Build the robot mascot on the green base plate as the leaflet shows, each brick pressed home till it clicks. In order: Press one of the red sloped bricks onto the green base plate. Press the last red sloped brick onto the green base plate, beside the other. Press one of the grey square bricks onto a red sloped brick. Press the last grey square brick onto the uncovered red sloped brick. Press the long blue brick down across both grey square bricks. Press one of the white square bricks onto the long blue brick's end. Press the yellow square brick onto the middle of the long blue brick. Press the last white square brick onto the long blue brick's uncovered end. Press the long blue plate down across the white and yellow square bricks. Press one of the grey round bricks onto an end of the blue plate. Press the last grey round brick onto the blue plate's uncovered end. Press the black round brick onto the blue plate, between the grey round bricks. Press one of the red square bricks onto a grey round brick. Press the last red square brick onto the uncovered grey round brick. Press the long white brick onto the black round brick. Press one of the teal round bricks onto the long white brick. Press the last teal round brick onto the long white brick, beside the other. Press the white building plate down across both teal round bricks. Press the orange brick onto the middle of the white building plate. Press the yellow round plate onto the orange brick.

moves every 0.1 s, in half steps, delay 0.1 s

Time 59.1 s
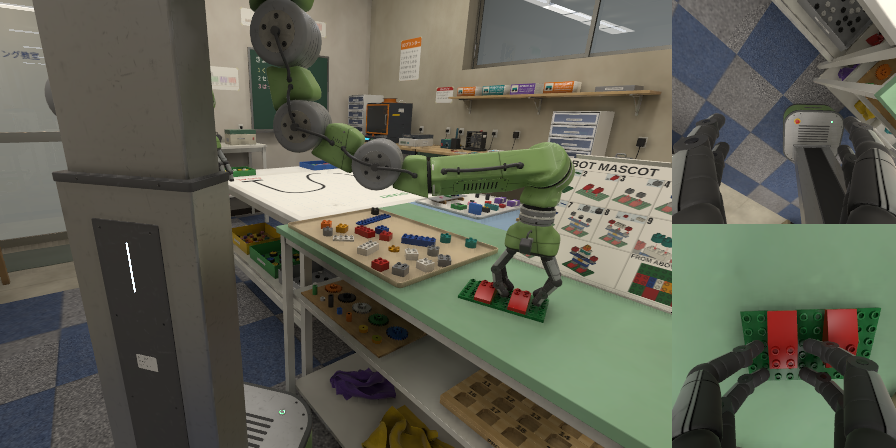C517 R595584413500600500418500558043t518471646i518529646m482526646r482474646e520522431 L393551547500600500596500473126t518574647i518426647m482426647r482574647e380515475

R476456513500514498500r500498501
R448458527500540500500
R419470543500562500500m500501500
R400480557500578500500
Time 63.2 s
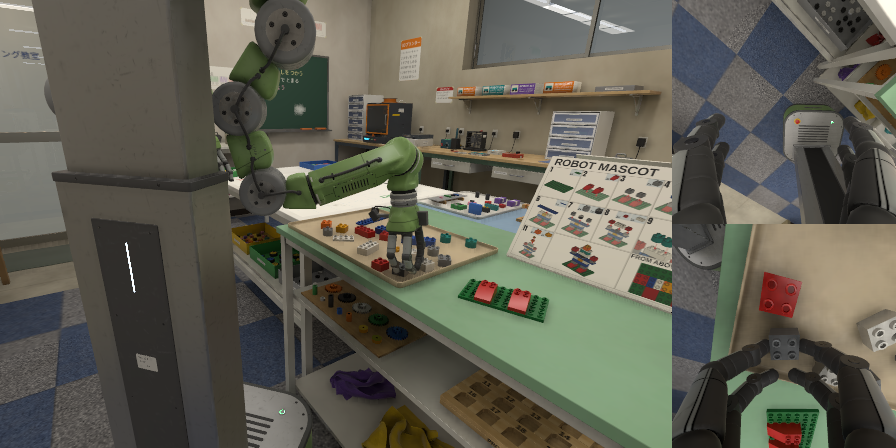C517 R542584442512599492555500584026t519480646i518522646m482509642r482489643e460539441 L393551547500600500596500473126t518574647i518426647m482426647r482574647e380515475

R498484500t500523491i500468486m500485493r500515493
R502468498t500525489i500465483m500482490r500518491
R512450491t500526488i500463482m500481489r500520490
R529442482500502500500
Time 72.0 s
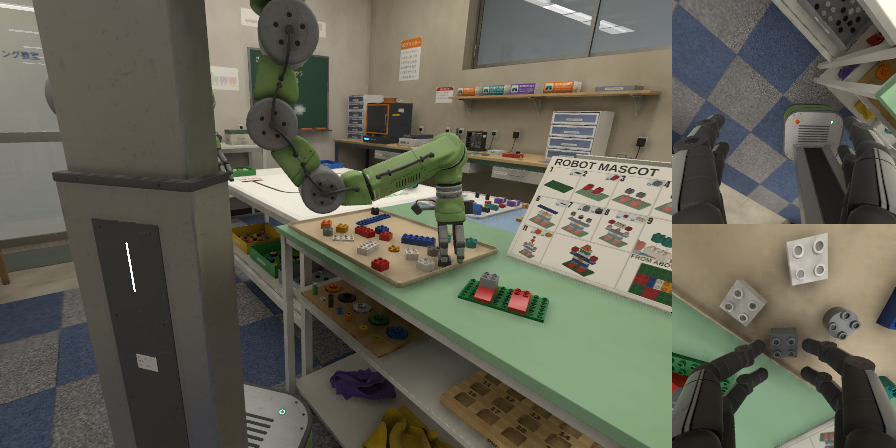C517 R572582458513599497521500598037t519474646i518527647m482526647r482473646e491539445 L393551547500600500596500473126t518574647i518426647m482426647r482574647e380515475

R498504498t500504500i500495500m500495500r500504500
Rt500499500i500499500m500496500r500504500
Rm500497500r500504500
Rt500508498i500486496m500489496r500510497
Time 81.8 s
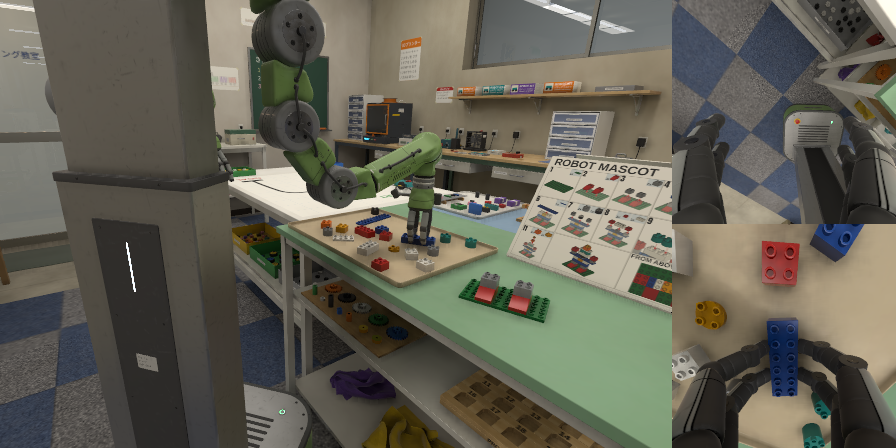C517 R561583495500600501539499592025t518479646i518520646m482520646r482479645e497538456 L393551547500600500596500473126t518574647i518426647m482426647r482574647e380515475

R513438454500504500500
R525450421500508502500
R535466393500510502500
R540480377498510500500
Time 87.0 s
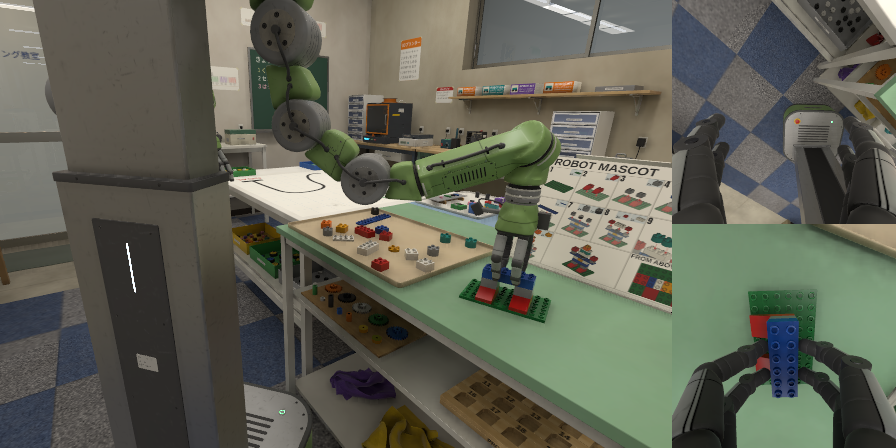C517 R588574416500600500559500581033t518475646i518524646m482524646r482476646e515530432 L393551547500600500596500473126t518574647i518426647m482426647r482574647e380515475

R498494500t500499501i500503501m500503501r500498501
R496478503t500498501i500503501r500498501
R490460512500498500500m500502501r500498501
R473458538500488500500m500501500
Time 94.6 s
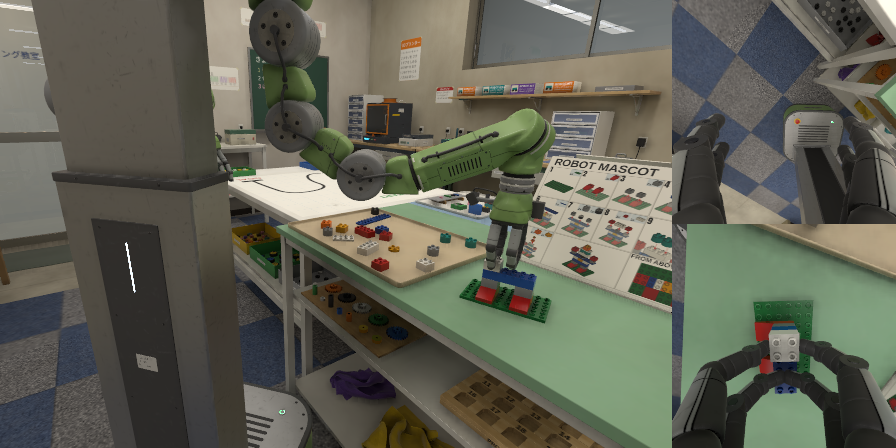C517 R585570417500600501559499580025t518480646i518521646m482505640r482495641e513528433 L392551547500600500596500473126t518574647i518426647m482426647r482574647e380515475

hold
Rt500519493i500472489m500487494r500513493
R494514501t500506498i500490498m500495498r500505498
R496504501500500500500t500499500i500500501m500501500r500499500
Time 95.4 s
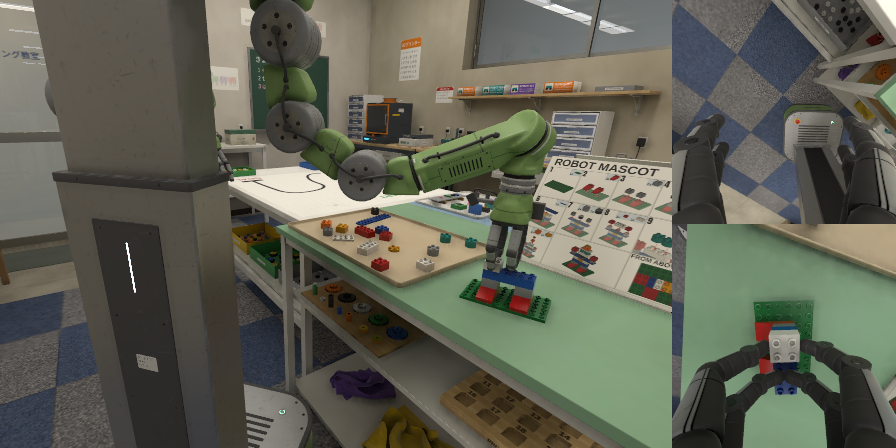C517 R585570417499600500560500580031t518478646i518524646m482507641r482492642e513528433 L393551547500600500596500473126t518574647i518426647m482426647r482574647e380515475

Rt500493500i500507500m500516503r500484503
Rt500495501i500505500m500517504r500484504
R498498500i500501500m500513504r500487503
R498494500m500508502
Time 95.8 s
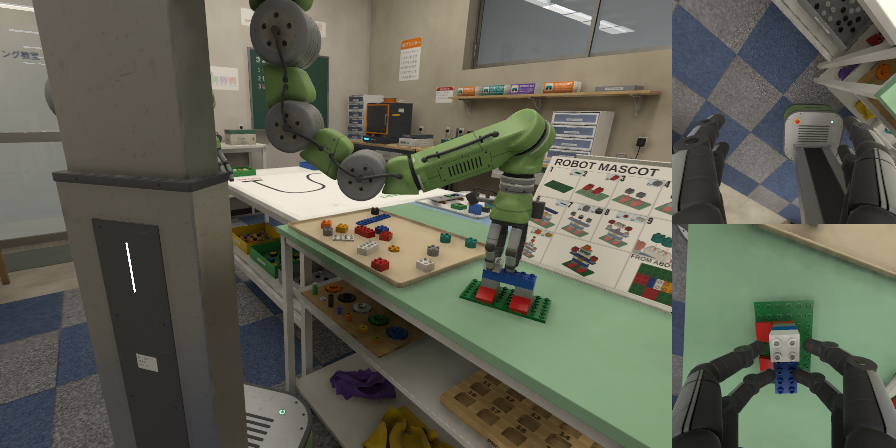C517 R585570417500600500560500580042t518471646i518530646m482520644r482479644e513528433 L393551547500600500596500473126t518574647i518426647m482426647r482574647e380515475

R496478503m500504501r500496501
R490460510
R472458534r500498501
R453466561500496500500t501500500m500501500
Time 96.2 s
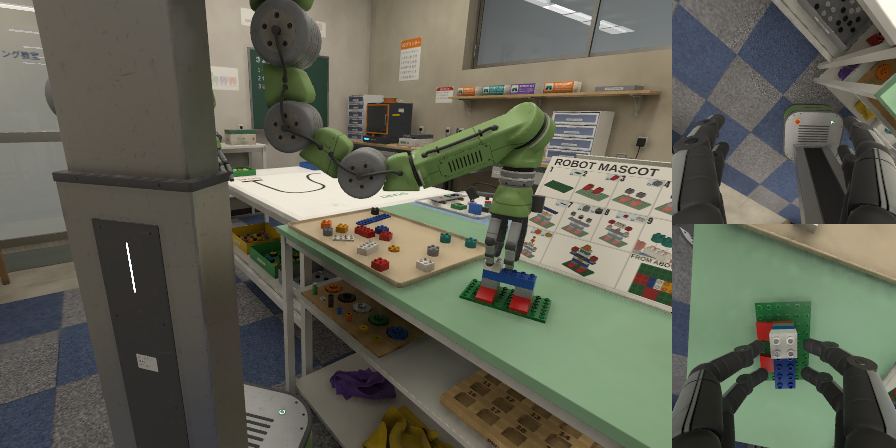C517 R584564419500600500560500580042t518471647i518529646m482528646r482472646e511526435 L393551547500600500596500473126t518574647i518426647m482426647r482574647e380515475

R436480585500494500500
R427492601500492500500
R426502607500492502500
R431506610500494502500
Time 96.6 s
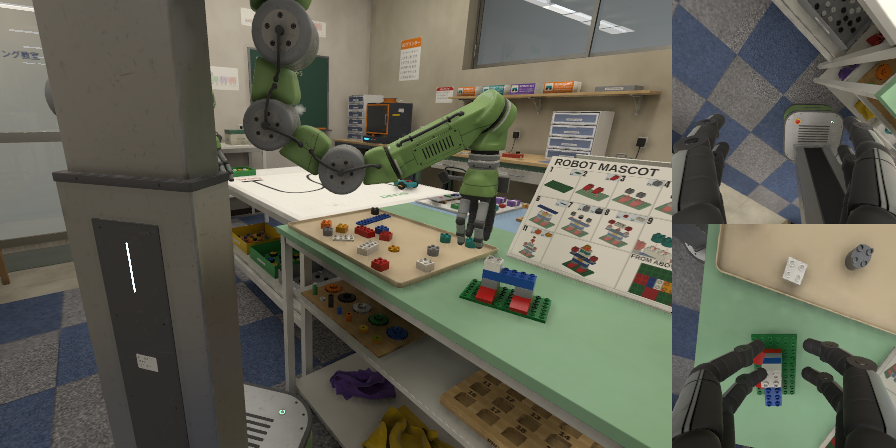C517 R573561435501600500557500582042t519471647i518529646m482529646r482471647e501527440 L393551547500600500596500473126t518574647i518426647m482426647r482574647e380515475

R436510613500494502500
R440512616502492502500
R445516618503492504500
R445516618502494502500
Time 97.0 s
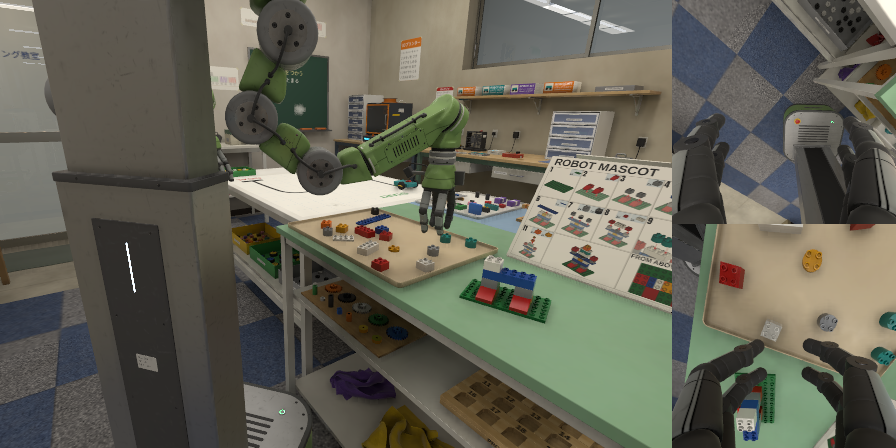C517 R559562458501600499552500585042t519471647i518529646m482529646r482471647e488528445 L393551547500600500596500473126t518574647i518426647m482426647r482574647e381515475

R440516616502494502500
R434516614502492502500
R424514606502492502500
R414514599502494502500
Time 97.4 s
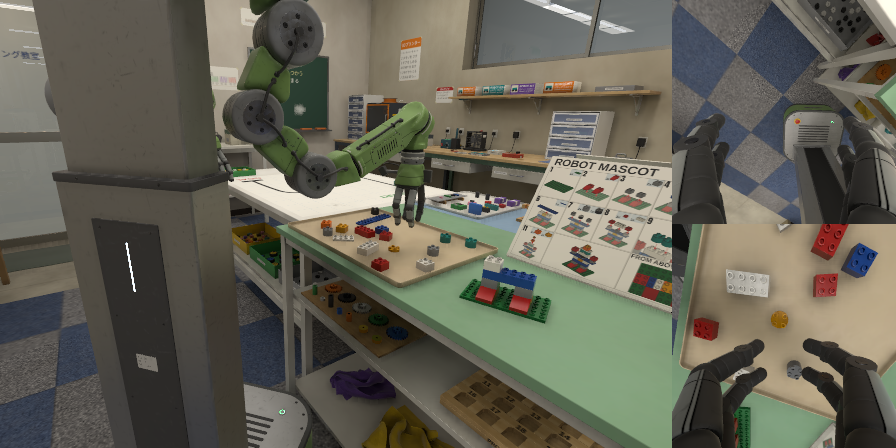C517 R547566483501600499548501588042t519471647i518529646m482529646r482471647e484531447 L393551547500600500596500473126t518574647i518426647m482426647r482574647e380515475

R407514593502494502500
R406514589502492502500
R409512584502492502500
R418512576502494502500
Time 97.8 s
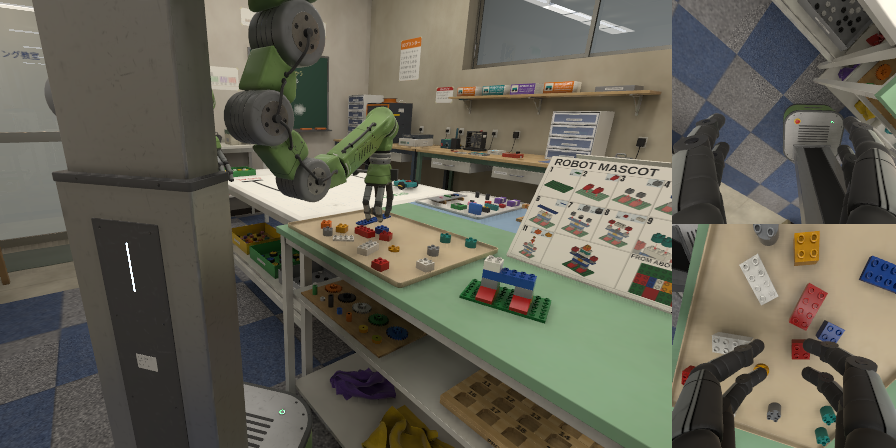C517 R528569503501600499544501590042t519471647i518529646m482529646r482471647e481534449 L393551547500600500596500473126t518574647i518426647m482426647r482574647e380515475

R429510564502496502500
R440508553502496502500
R453506540
R467504529502498502500
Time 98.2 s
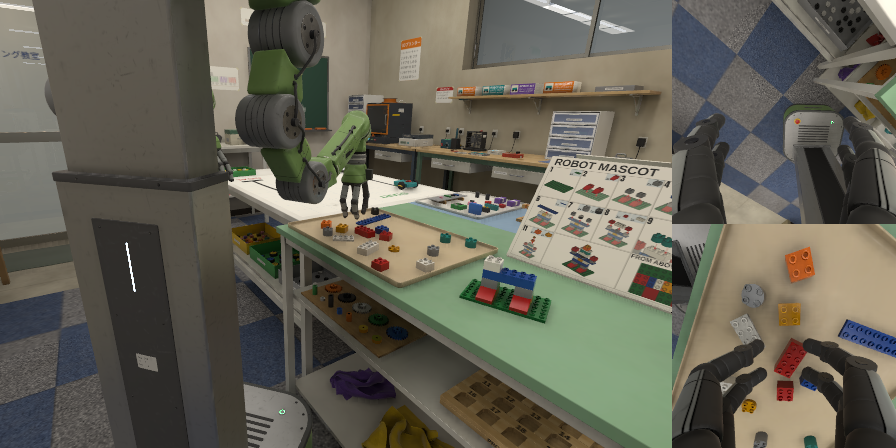C517 R513571517501600499540500592042t519471647i518529646m482529646r482471647e480536453 L393551547500600500596500473126t518574647i518426647m482426647r482574647e380515475

R482500514
R495500503
hold
hold
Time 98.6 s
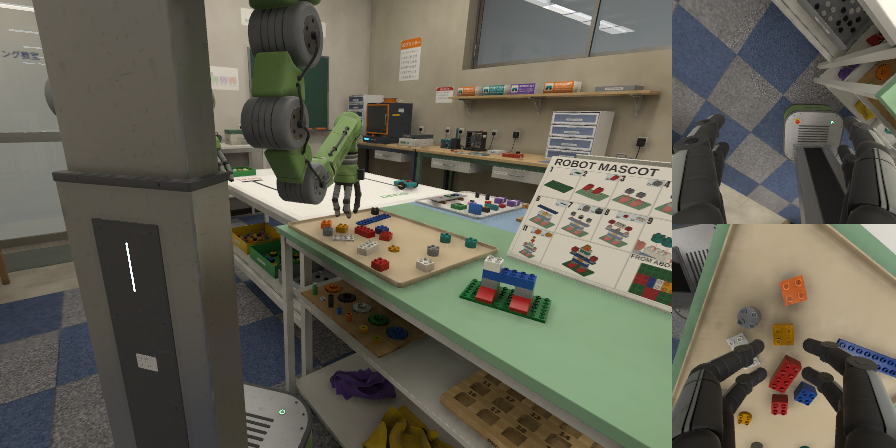C517 R509572521500600500539500592042t519471647i518529646m482529646r482471647e480537455 L393551547500600500596500473126t518574647i518426647m482426647r482574647e380515475

R500522498
R498544498e496518491
R498550498
R500544498t500503500i500498500m500498500r500503500
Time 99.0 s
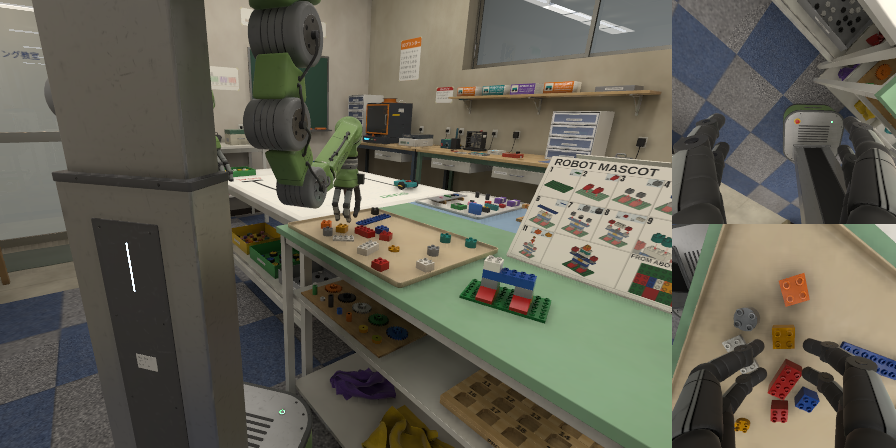C517 R509576521500600500539500592042t519471647i518529646m482529646r482471647e480539454 L393551547500600500596500473126t518574647i518426647m482426647r482574647e380515475

R500532498t500508500i500492500m500492500r500505500
R500520498t500505500i500490500m500491500r500505500
Rt500505500i500496500m500496500r500505500
R500504498t500504500i500499500m500496500r500505500
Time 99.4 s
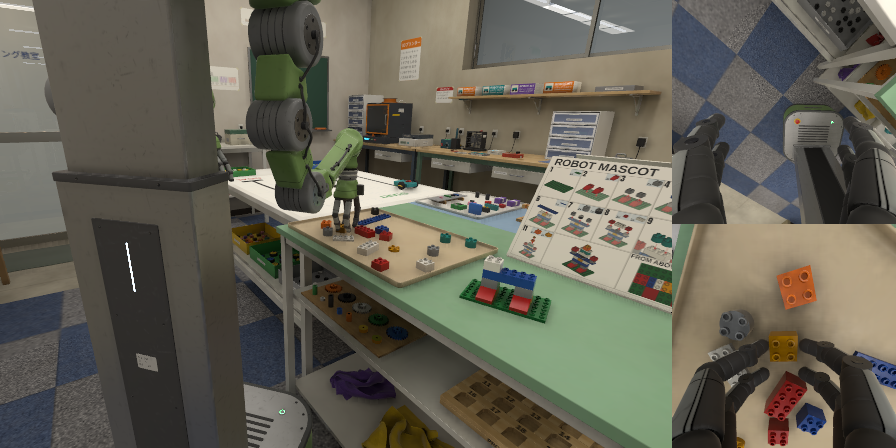C517 R509584521500600500539500592030t519477647i518522647m482522646r482476647e479542452 L393551547500600500596500473126t518574647i518426647m482426647r482574647e380515475

Rt500505499i500494498m500495499r500506498
R500500498t500512495i500480493m500483494r500517493
Rt500519492i500470487m500475488r500525488
Rt500517493i500474489m500482491r500518492
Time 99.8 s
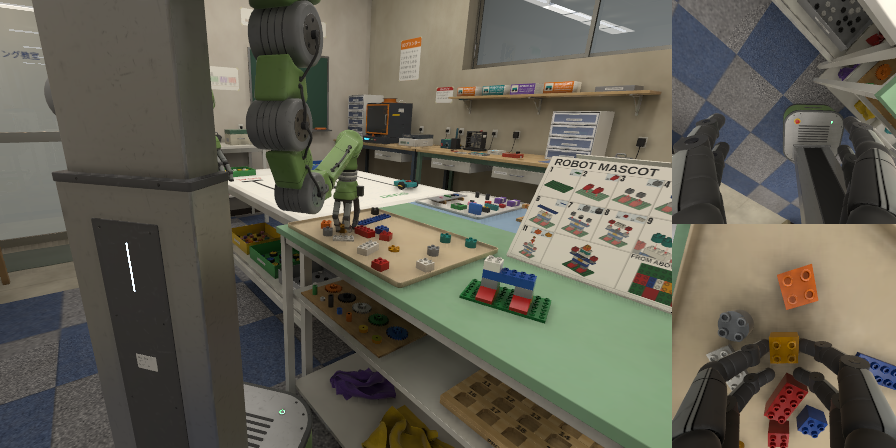C517 R509584520500600500539500592027t519479646i518522646m482515645r482484644e479542452 L393551547500600500596500473126t518574647i518426647m482426647r482574647e380515475

R500496498t500520493i500471488m500488495r500512496
R500480498t500524489i500465483m500484492r500516492
R501464496t500525489i500464482m500483491r500517491
R513446485500502500500r500517491
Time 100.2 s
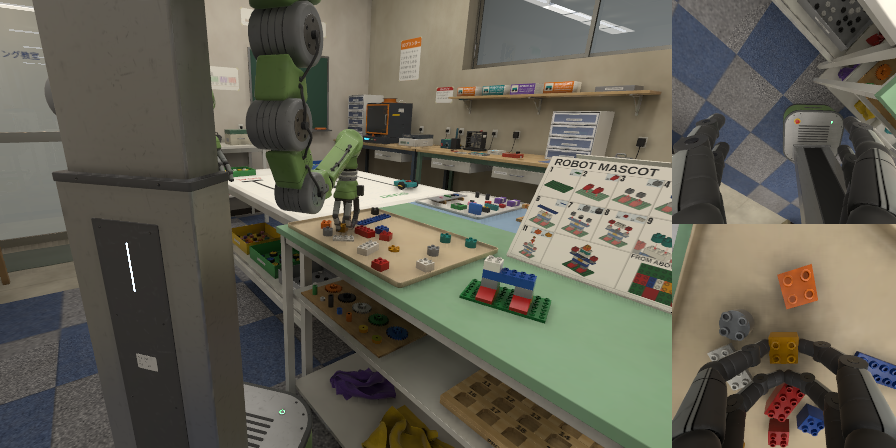C517 R509583520500600500539500592025t519479646i518521646m482505641r482494641e479542452 L393551547500600500596500473126t518574647i518426647m482426647r482574647e380515475

R526438468m500483491
R549446443500504500500
R571464418498506500500
R583478405498506500500m500482490
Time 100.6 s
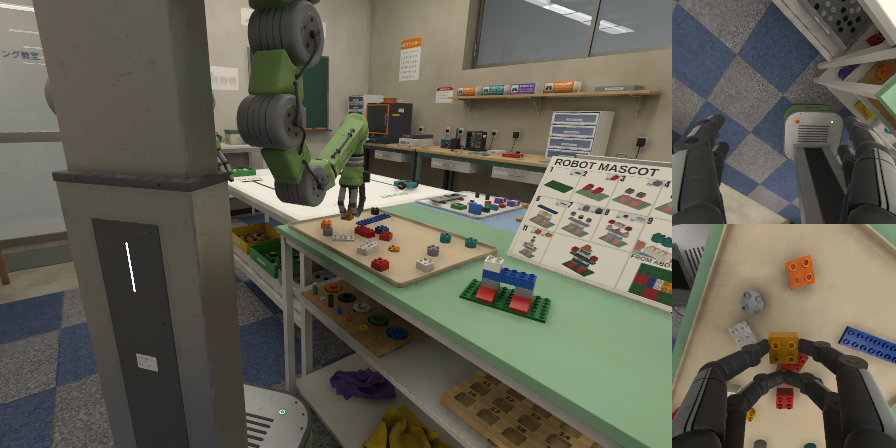C517 R514571514500600501541499591025t519479646i518521646m482505641r482494641e479537451 L393551547500600500596500473126t518574647i518426647m482426647r482574647e380515475

R586486403498506500500
R586490403498506498500
R586490401498506498500
R583492399498506498500
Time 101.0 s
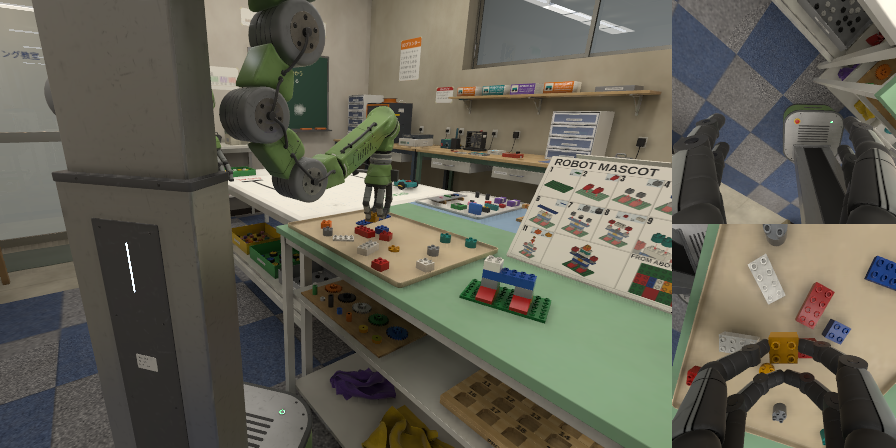C517 R532568495499600501545500589025t519479646i518521646m482505641r482494641e479533446 L393551547500600500596500473126t518574647i518426647m482426647r482574647e380515475

R583492397498506498500
R583490395498506498500
R581486396498506498500
R578484394498506498500
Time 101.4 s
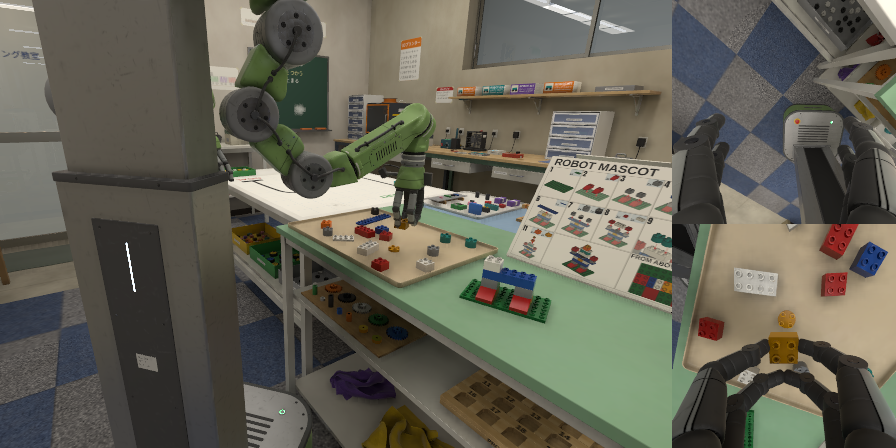C517 R550566474499600501549500587025t519479646i518521646m482505641r482494641e484530446 L393551547500600500596500473126t518574647i518426647m482426647r482574647e380515475

R574484393498506498500
R572482391500506498500
R571480389500508498500
R571480389498508498500
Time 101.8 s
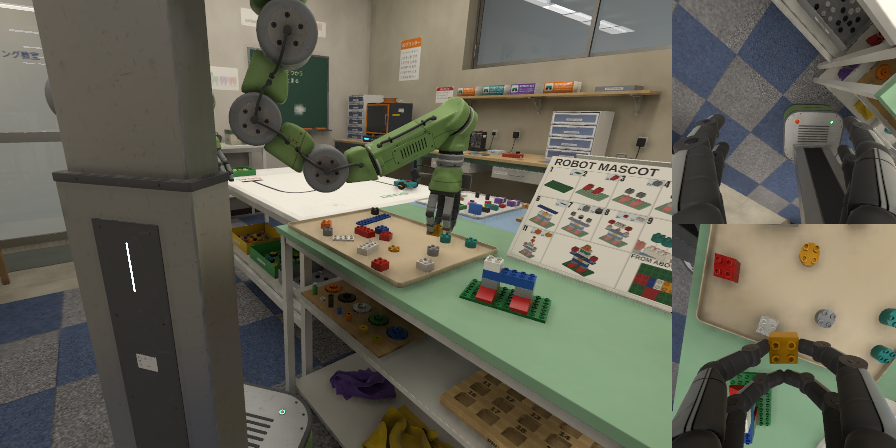C517 R566563452499600501553500585025t519479646i518521646m482505641r482494641e494526444 L393551547500600500596500473126t518574647i518426647m482426647r482574647e380515475

R571482389498506498500
R566488396498506498500
R560494406
R550498418497504496500
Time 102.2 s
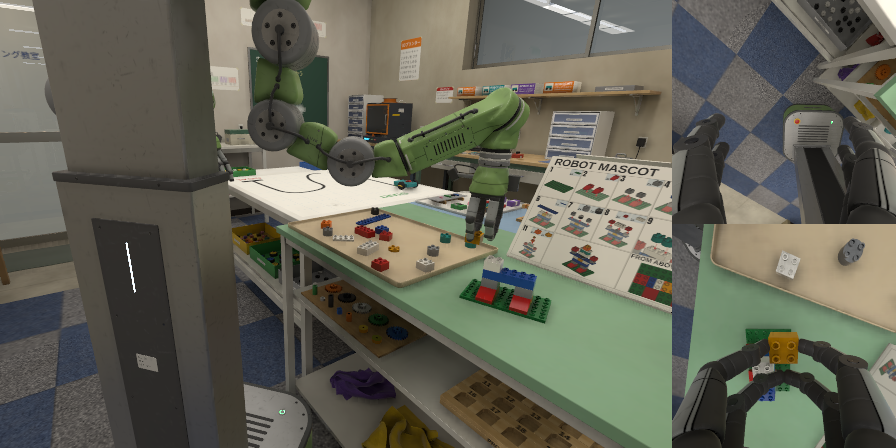C517 R582560428498600501557500582025t519479646i518521646m482505641r482494641e512521436 L393551547500600500596500473126t518574647i518426647m482426647r482574647e380515475

R541500432499504496500
R530502449
R521502463
R510502480
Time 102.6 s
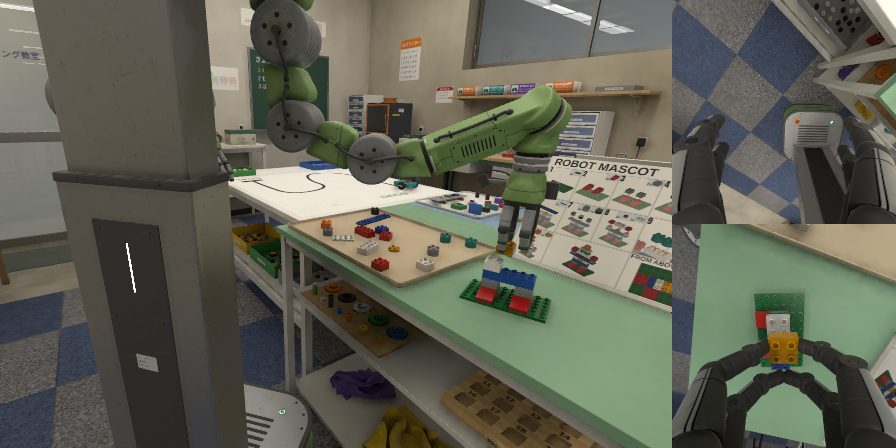C517 R590560416499600501559500581025t519479646i518520646m482505641r482494641e519519432 L393551547500600500596500473126t518574647i518426647m482426647r482574647e380515475

hold
hold
R498498500e492456502
hold
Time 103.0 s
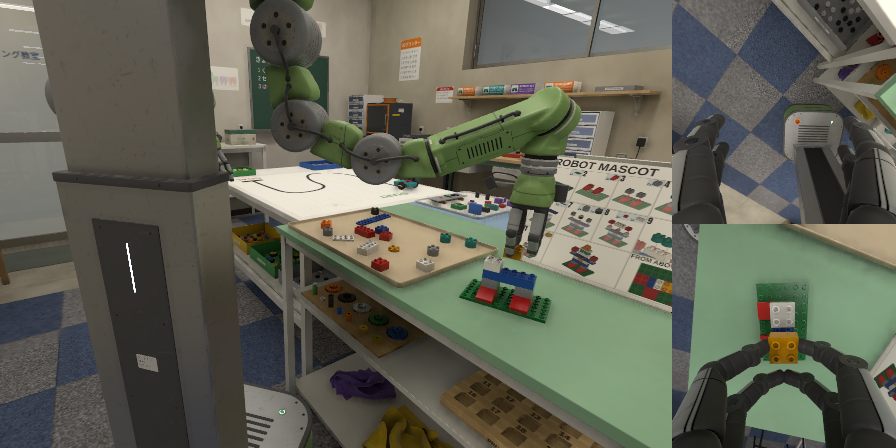C517 R592561413500600500559500581025t519479646i518520646m482505641r482494641e520519431 L393551547500600500596500473126t518574647i518426647m482426647r482574647e380515475

hold
R500516498498498500500
R502534498498496500500
R500538498
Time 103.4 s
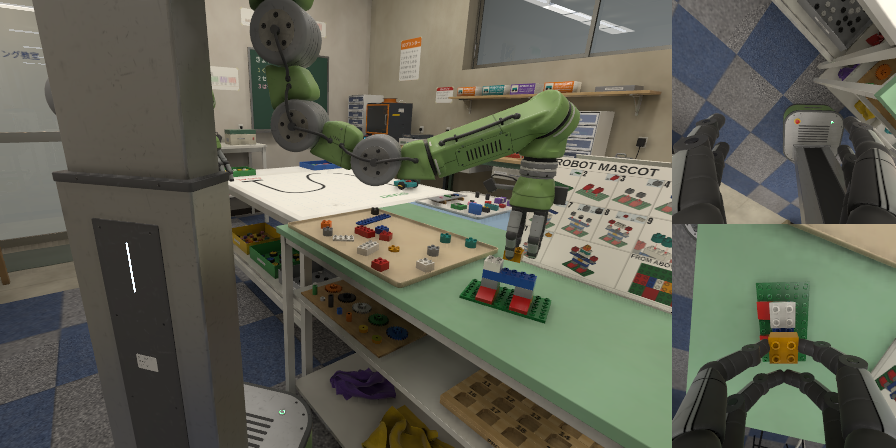C517 R592563413500600500558501581025t519479646i518520646m482505641r482494641e520520431 L393551547500600500596500473126t518574647i518426647m482426647r482574647e380515475

R496526501
R496514501
R498506500
R498502502
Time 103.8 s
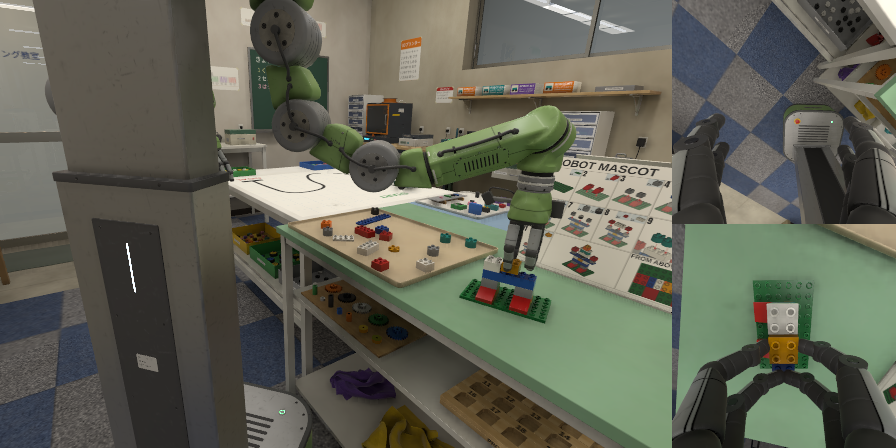C517 R592568413500600499557501582025t519479646i518521646m482505641r482494641e519523431 L393551547500600500596500473126t518574647i518426647m482426647r482574647e380515475

R495500503
R494500501
R493500497
R495502495
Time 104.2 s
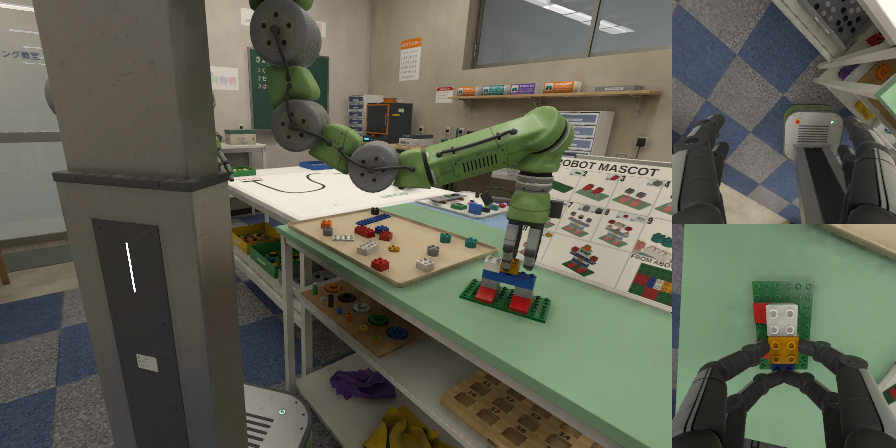C517 R591568414500600500557501582025t519480646i518521646m482505641r482494641e519523431 L393551547500600500596500473126t518574647i518426647m482426647r482574647e380515475

R498502492
R501500496
R504500499
R503500504
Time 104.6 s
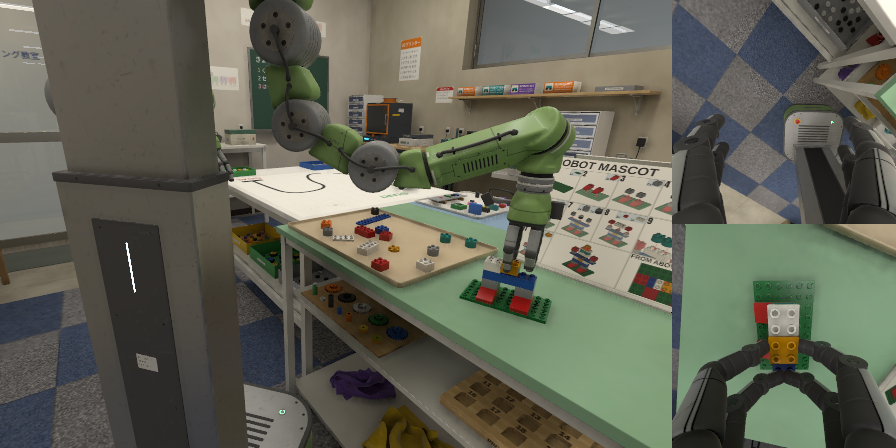C517 R592569413500600500557501582025t519480646i518521646m482505641r482494641e519523431 L393551547500600500596500473126t518574647i518426647m482426647r482574647e380515475

R499500504
R496504503
R496508501
R496514499
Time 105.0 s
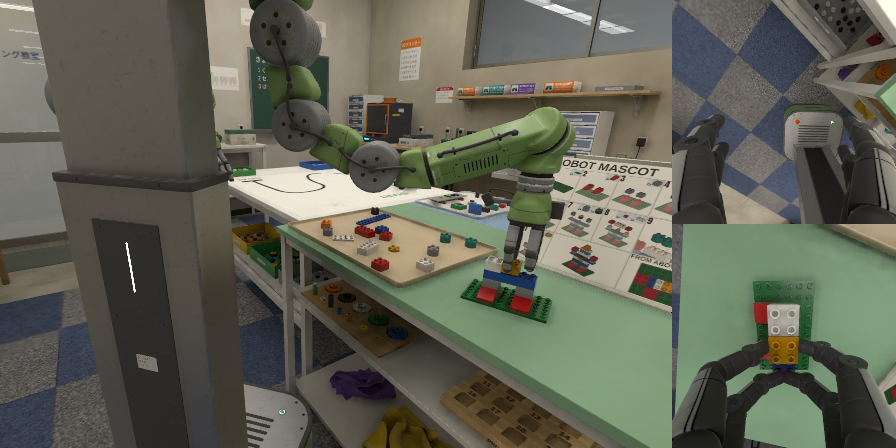C517 R592569413500600499557501582025t519480646i518521646m482505641r482494641e519523431 L393551547500600500596500473126t518574647i518426647m482426647r482574647e380515475

R496520499
R496524499500500502500t499525489i501465483
R494524499
hold
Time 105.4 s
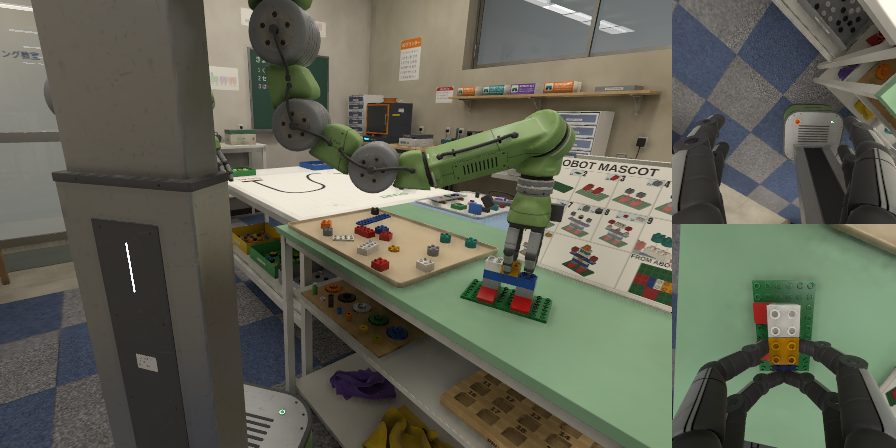C517 R592570413500600500557500582025t519480646i518521646m482505641r482494641e519524431 L392551547500600500596500473126t518574647i518426647m482426647r482574647e380515475

Rt500519493i500472489m500487493r500513493
R496514501t500506498i500490497m500495498r500505498
R496504501500500500500t500499500i500500501m500501500r500499500
R496500501t500499500i500501500m500501500r500499500
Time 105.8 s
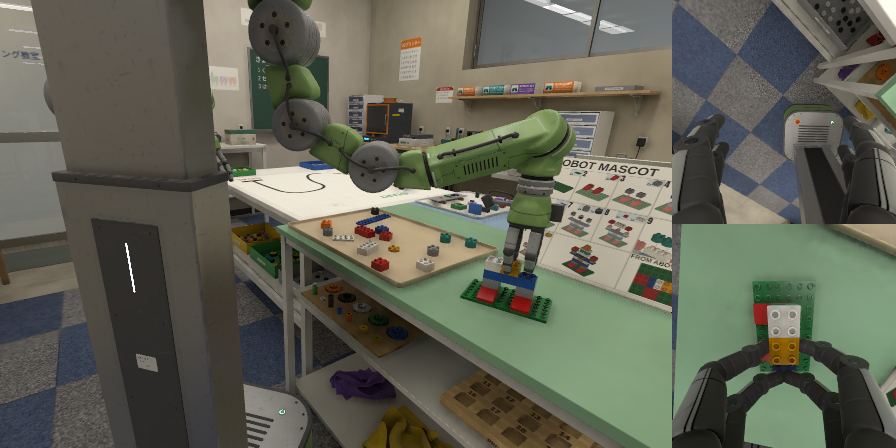C517 R592570413499600500558500582027t518479646i518522646m482506642r482493642e519524431 L393551547500600500596500473126t518574647i518426647m482426647r482574647e380515475

R498496500t500498500i500501500m500501500r500499500
R498494500t500498500i500501500m500502500r500498500
Rt500494500i500505500m500508501r500492501
Rt500492500i500507500m500517503r500484503
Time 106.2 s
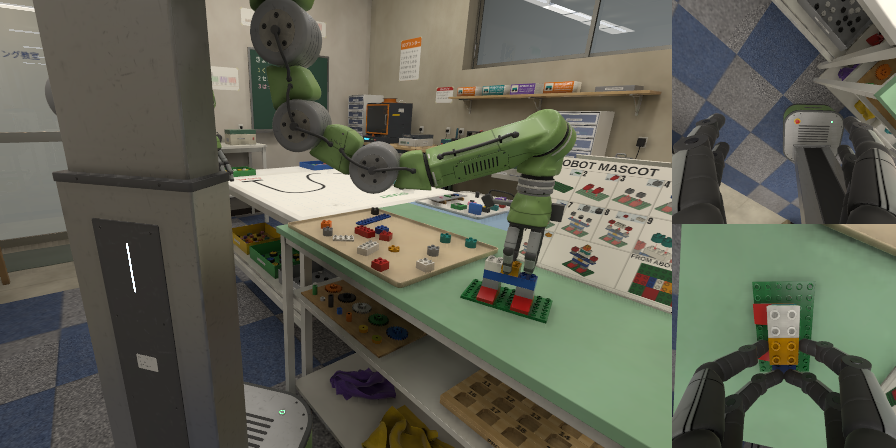C517 R592570413499600500558500582032t518476646i518524646m482508642r482491642e519524431 L393551547500600500596500473126t518574647i518426647m482426647r482574647e380515475

Rt500495500m500517504r500484504
Rt500499500i500502500m500513503r500487503
R498494498m500508502r500493502
R495476503r500496501
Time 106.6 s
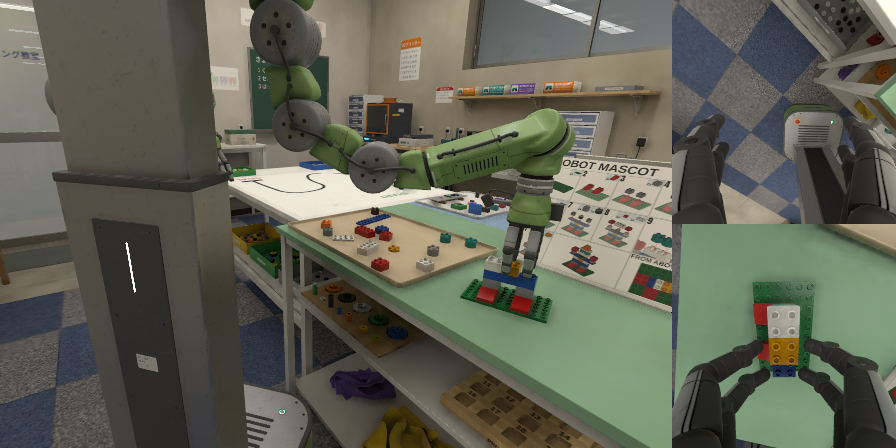C517 R592569413499600500558500582043t518471646i518530646m482526646r482473646e519524431 L393551547500600500596500473126t518574647i518426647m482426647r482574647e380515475

R486460511500502498500
R465458536497510496500
R439468562495518495500r500499500
R417482582493526493500m500501500
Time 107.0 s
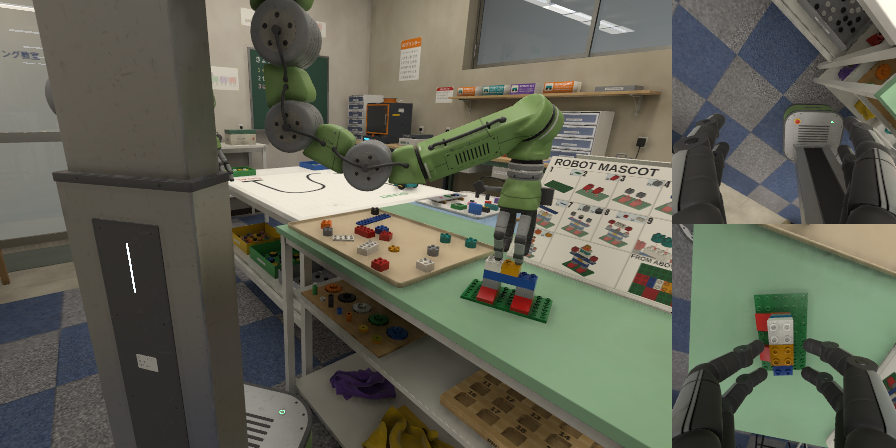C517 R587562418502600499561500579042t518471646i518529646m482528646r482472646e516523433 L393551547500600500596500473126t518574647i518426647m482426647r482574647e380515475

R407496593493530493500
R407508595495530495500
R416518587495528495500
R431530569495524497500
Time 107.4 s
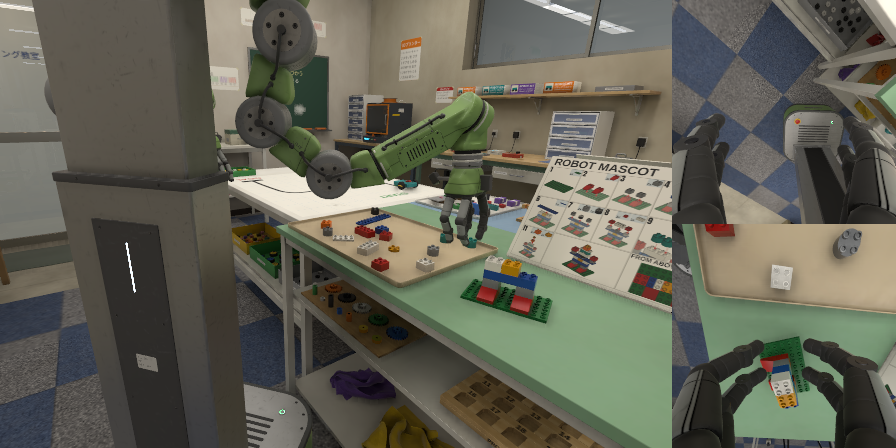C517 R568562437507599493576499565042t518471646i518529646m482529646r482471646e496529441 L393551547500600500596500473126t518574647i518426647m482426647r482574647e380515475

R447540552496518499500
R465542536496512501500
R478536523498508500500
R488520511
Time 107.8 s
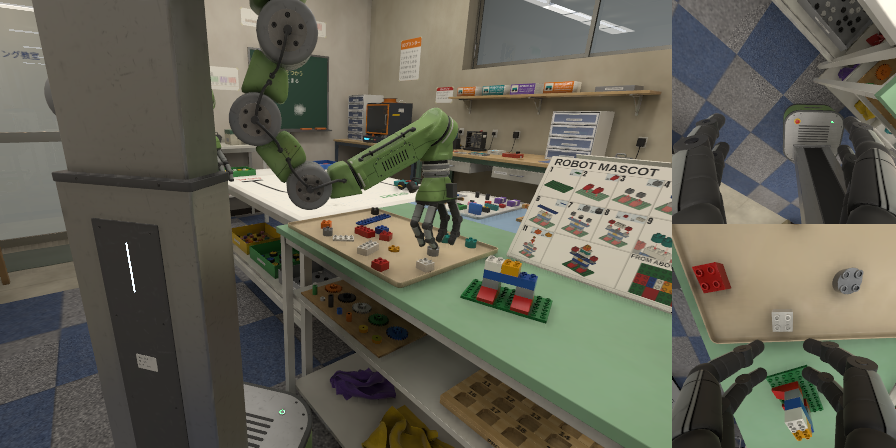C517 R558570448508599487584501555042t518471646i518529646m482529646r482471646e483537443 L393551547500600500596500473126t518574647i518426647m482426647r482574647e380515475

hold
hold
hold
R498522498502500500500
R498546498
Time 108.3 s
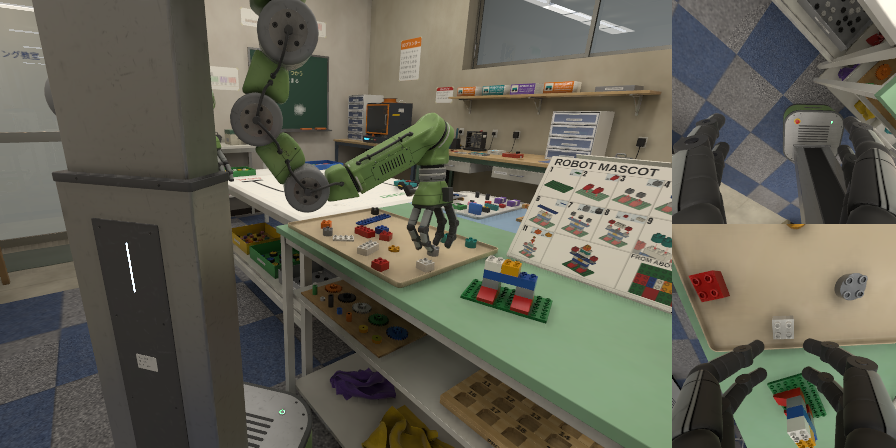C517 R558571448507599488584500555042t518471646i518529646m482529646r482471646e483537443 L393551547500600500596500473126t518574647i518426647m482426647r482574647e380515475

R498552498
R498542498t500502500i500498500m500498500r500502500
R498530500t500507500i500492500m500492500r500508500
R498520500t500501500i500497500m500497500r500503500
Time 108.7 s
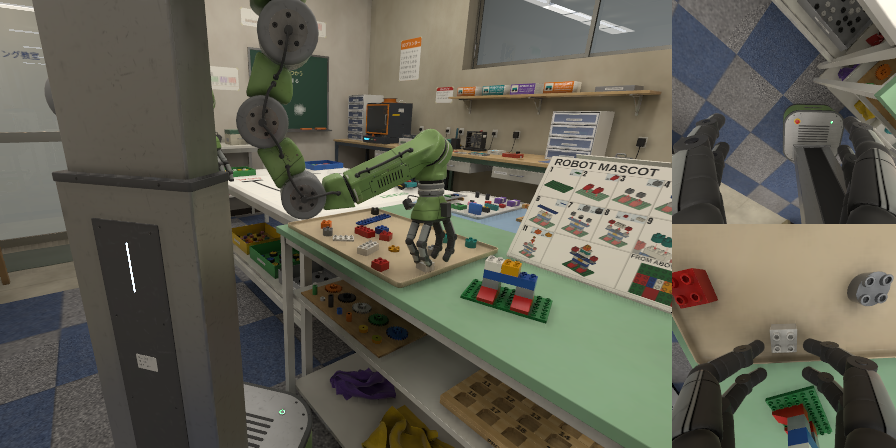C517 R557582448507599488584500554040t518472646i518528646m482528646r482472646e480542443 L393551547500600500596500473126t518574647i518426647m482426647r482574647e380515475

R498510498t500509498i500486496m500486496r500514496
R500504498t500503500i500497500m500497500r500503500
Rt500503501i500497501m500497501r500503501
Rt500504499i500493499m500496499r500504499
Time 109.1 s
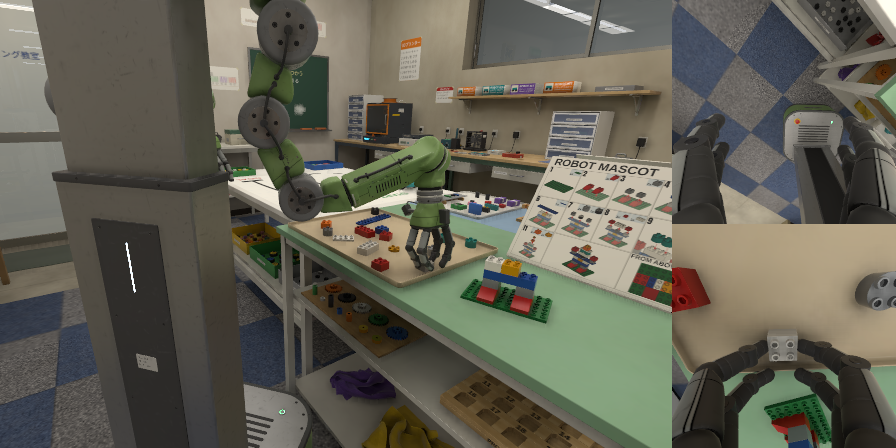C517 R557584448508599488584500555028t518477646i518521645m482518645r482482645e480542443 L393551547500600500596500473126t518574647i518426647m482426647r482574647e380515475

Rt500514495i500479492m500482493r500518493
Rt500521491i500469485m500472486r500528486
Rt500519492i500472487m500480490r500520490
Rt500519493i500472488m500488495r500512495
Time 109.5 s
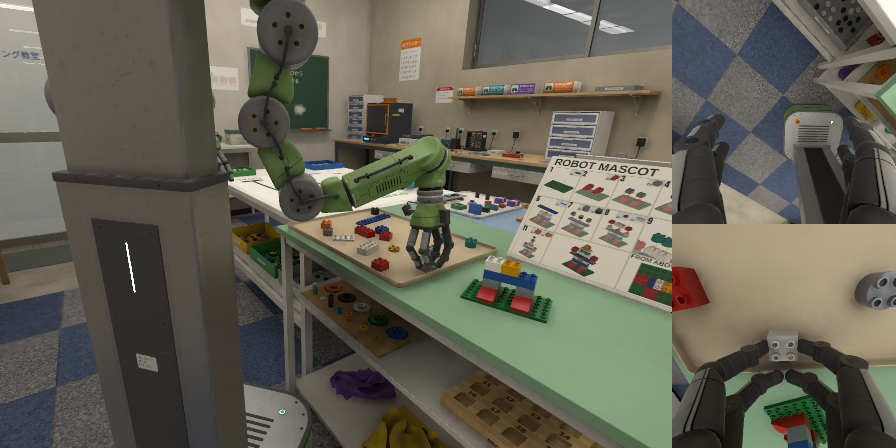C517 R558584448508599488584500555026t518479646i518520646m482506640r482494640e480542443 L393551547500600500596500473126t518574647i518426647m482426647r482574647e380515475

R498490498t500523491i500467485m500484492r500516492
R498476498t500524490i500466483m500482491r500518491
R503456495500498500500i500465483r500518490
R508436490500496500500m500482490
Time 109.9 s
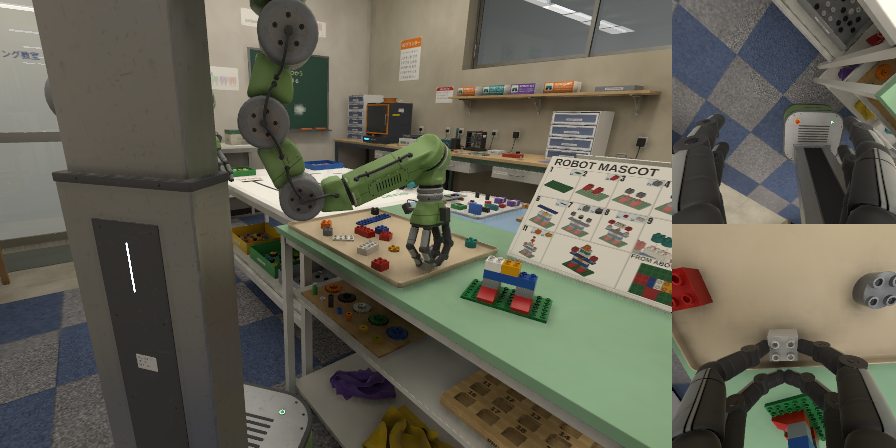C517 R557582448508599488584500555025t518479646i518520646m482505641r482495641e480542443 L393551547500600500596500473126t518574647i518426647m482426647r482574647e380515475

R523426475500490500500
R544426456500486500500
R563436438500482502500
R576448425500480500500
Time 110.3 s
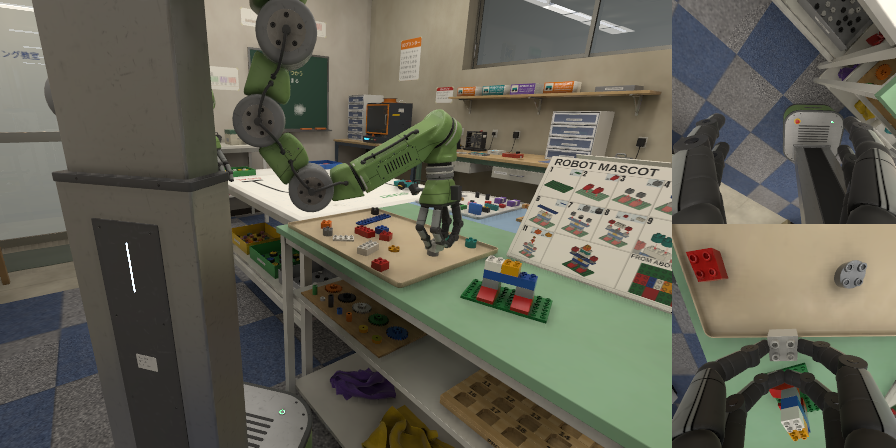C517 R563568443509599489580500560025t518479646i518520646m482505641r482495641e487536443 L393551547500600500596500473126t518574647i518426647m482426647r482574647e380515475

R583462418500480500500
R587474417500480500500
R583482419500480498500
R574490425499482496500
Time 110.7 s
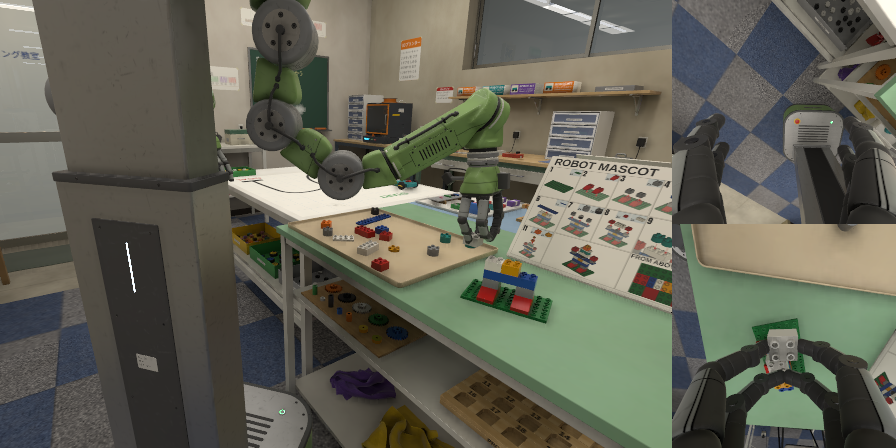C517 R580559427509599491571500571025t518479646i518520646m482505641r482495641e505529439 L393551547500600500596500473126t518574647i518426647m482426647r482574647e380515475

R564498434497484496500
R551504442498486498500
R540508455500490498500
R528508466
